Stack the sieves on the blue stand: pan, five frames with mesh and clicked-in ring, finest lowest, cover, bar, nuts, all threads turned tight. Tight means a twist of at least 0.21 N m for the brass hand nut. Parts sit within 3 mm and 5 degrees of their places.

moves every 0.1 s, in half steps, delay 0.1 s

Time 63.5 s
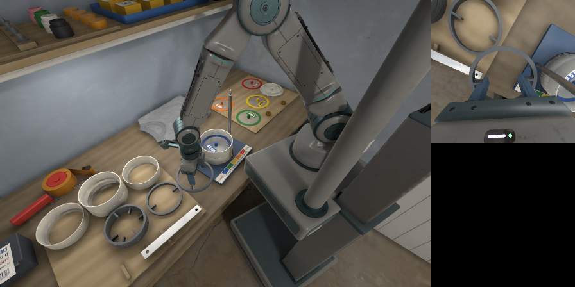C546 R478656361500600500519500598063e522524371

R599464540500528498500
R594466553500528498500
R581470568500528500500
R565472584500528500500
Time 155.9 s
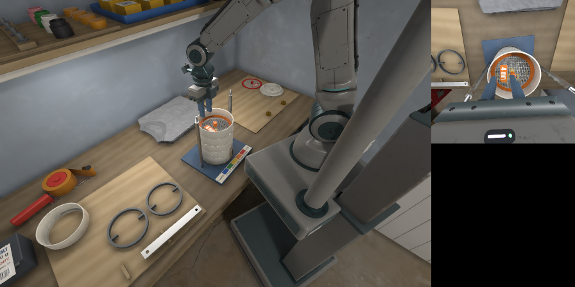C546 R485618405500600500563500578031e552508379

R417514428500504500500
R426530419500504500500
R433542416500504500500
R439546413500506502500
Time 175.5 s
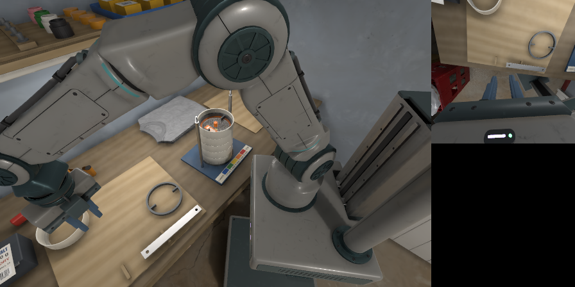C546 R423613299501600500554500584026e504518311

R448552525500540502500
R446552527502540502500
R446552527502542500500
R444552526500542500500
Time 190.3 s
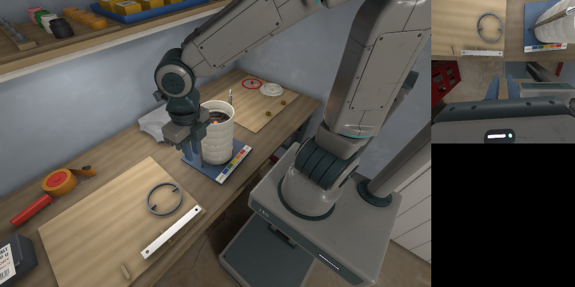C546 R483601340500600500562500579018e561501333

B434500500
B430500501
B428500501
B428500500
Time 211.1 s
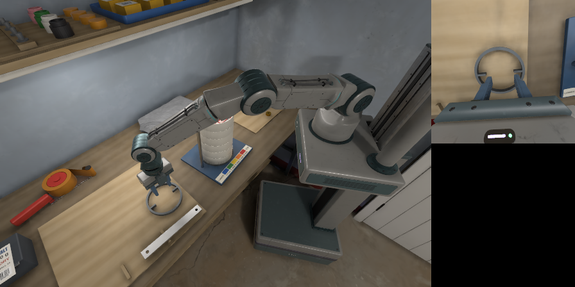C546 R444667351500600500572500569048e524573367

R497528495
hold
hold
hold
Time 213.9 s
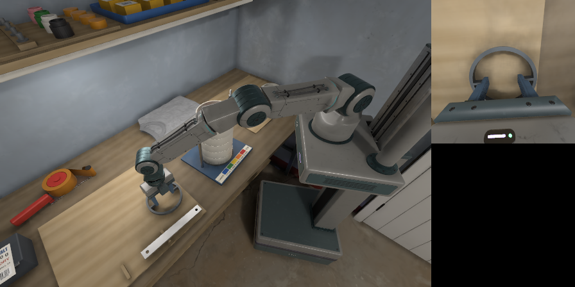C546 R443677349500600500571500570063e522583366

R541424512
R554414518500498500500
R562408519500496498500
R568406520500496498500
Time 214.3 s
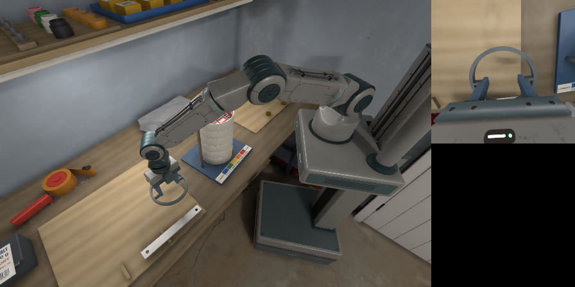C546 R452662352499600500571501571063e527563366

R568408520500496498500e560394504
R570410522500496498500
R572410520500496498500
R574412520500496500500
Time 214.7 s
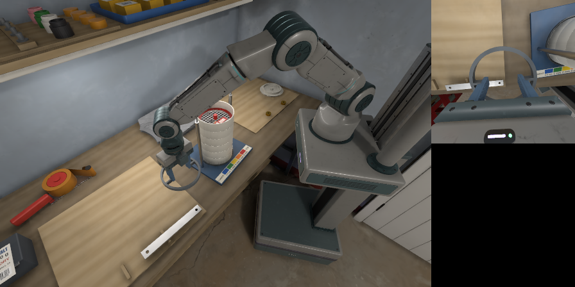C546 R466643356500600500569500573063e539541368

R576412521500494500500
R580416523
R579420527500496498500
R580424533500496498500
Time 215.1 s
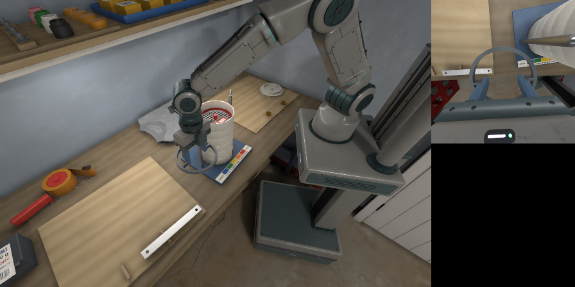C546 R481626360499600500567501575063e554524372

R579426543502494498500
R575432557
R569440568500496498500
R557448583500496498500
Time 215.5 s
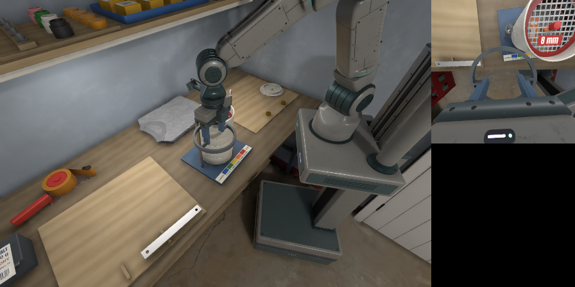C546 R497612370499600500564500577063e572511380

R543456595500496498500
R524470606
R501486609500498500500
R478504602
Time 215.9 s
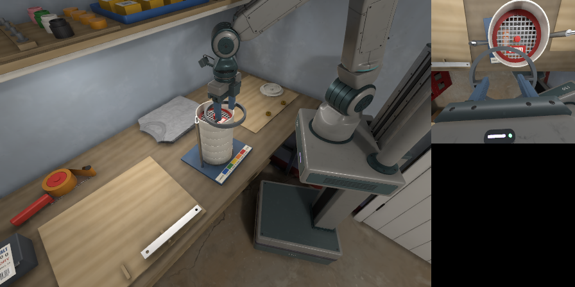C546 R505604389500600500563500578063e583505389

R463520590
R458534567
R465542548
R478540527
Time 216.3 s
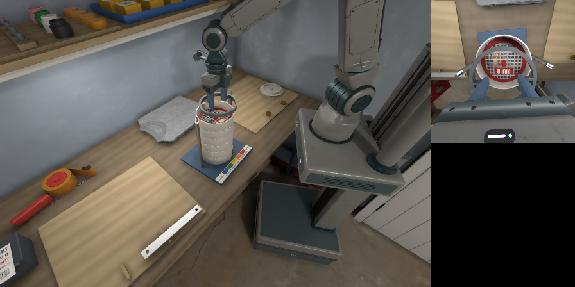C546 R498609406500600500562500579063e576508392

R490532513
R497518504
hold
R500500500
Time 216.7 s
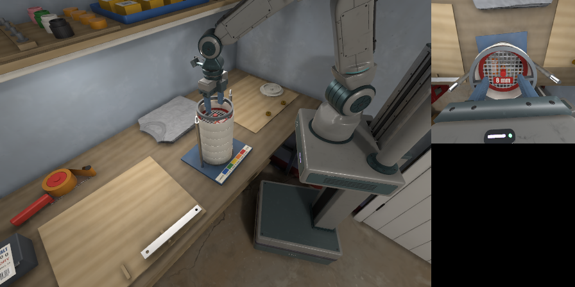C546 R496614408500600500562500579063e570510392

hold
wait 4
R500504500
R500510500
R500514500
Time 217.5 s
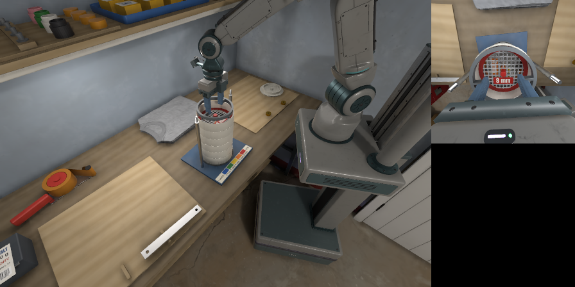C546 R496615408500600500562500578063e570510392

R500512500
R500512500
R500510500
R500506500
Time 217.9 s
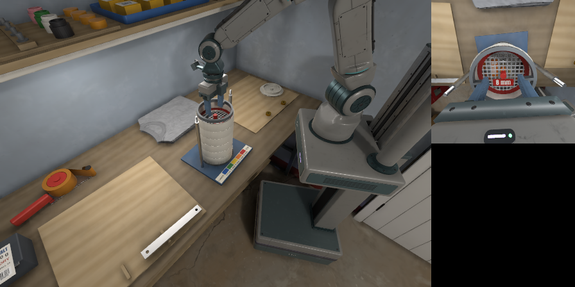C546 R496618408500600500562500578063e569511392

hold
hold
R500512500
R500524500
R500530500
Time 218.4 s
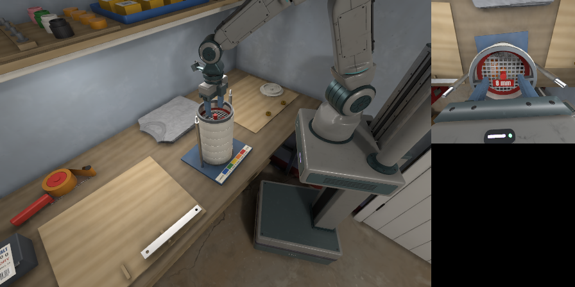C546 R496619408500600500562500578063e568511392

R500524500
R500518500
R500514500
R500514500
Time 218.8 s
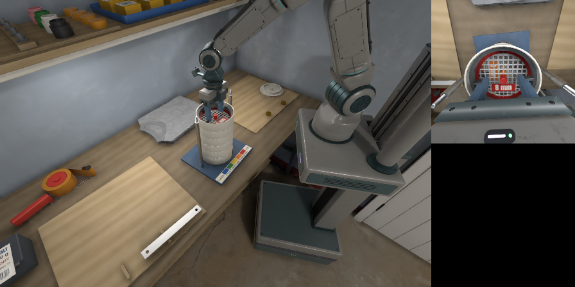C546 R496624408500600500562500579063e565513392

R502516500
R502518500
R500524500
hold
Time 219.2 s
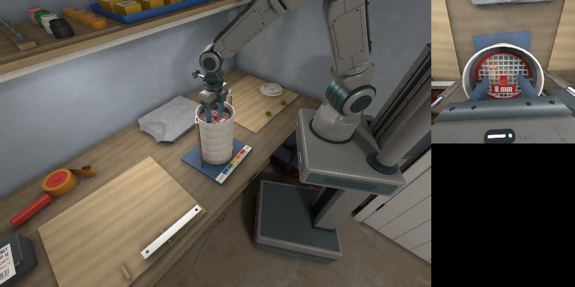C546 R496625408499600500562500579063e564513392

hold
R500512502
R502502502498500500490
R502500500498500500490
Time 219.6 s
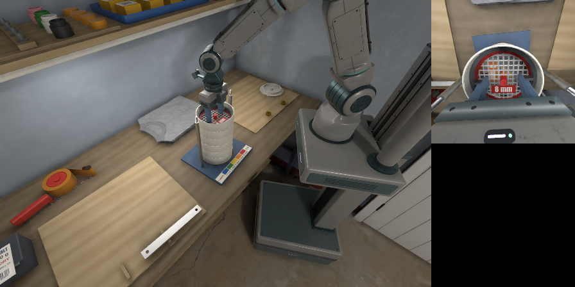C546 R496625408500600500562500579061e564514392

R500496500
R500496500500500500497
hold
hold
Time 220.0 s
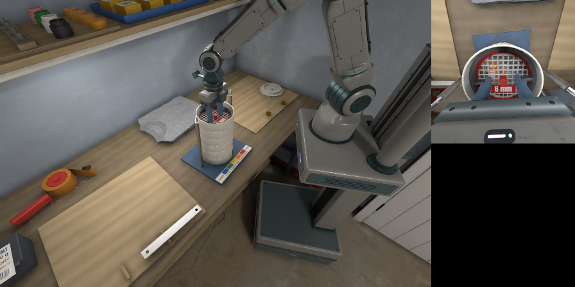C546 R496625408500600500562500579050e564513392

R500498500
hold
R500488500
R500470500
R499446508
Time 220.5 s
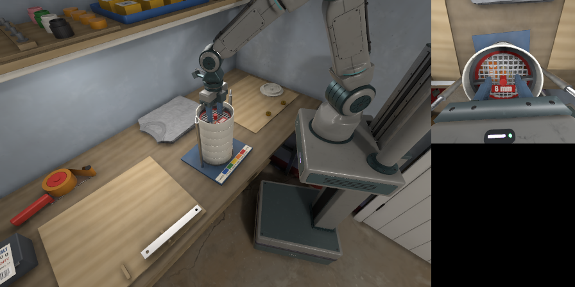C546 R496624408500600500562500579050e565513392

R499428520
R502430547
R507444578
R518470601500500500492
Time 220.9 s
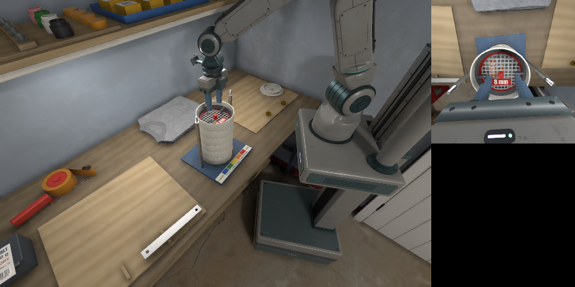C546 R496612412500600500562500579050e571510394

R533492610e509498525
R546514603
R555528597
R562538593
